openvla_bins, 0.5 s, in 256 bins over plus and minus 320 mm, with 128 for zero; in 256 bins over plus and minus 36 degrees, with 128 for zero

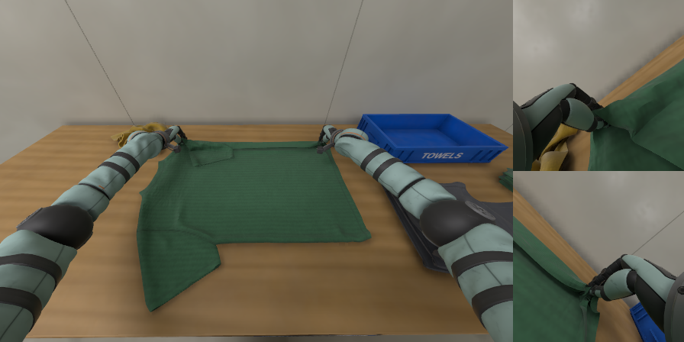R 273 -128 714, 0 27 96, -1 -96 27, 0, tips 11 35 104, 18 42 105, 2 42 104. L -300 -128 718, 18 27 95, 1 96 -27, 0, tips 12 -29 106, 18 -40 105, 4 -38 105. Base. Head 0 28. Camera 441, 0 -72 -70

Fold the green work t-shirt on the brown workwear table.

128 129 131 128 128 128 0 128 128 128 128 128 128 128 128 128 128 129 131 128 127 128 0 128 128 128 128 128 128 128 128 128 128 128 128 128 128
